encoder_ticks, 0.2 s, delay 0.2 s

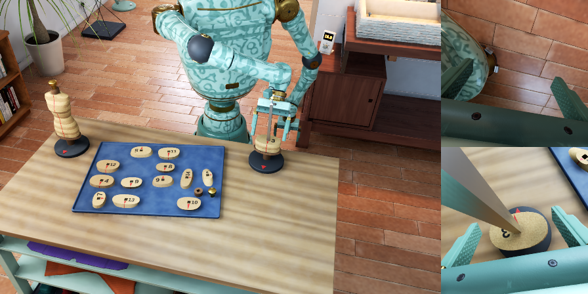R joints 104 -7 -115 80 -147 105 91, 545 9 969, 54 -35 -77, -54 -84 0, 99. L joints 8 38 -103 55 -17 -22 100, 12 358 462, 0 0 -100, 47 88 0, 110. Torso joints 335. Base. Camera 1567 -459 1862, -73 21 -65, 28 96 0
3227,1972,745,2956,379,3245,3082,99,2134,2479,874,2673,1849,1798,3182,110,335,0,0,2048

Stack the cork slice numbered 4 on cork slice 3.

3365,1996,804,2987,459,3308,2991,99,2134,2478,874,2672,1849,1798,3182,110,336,0,0,2048
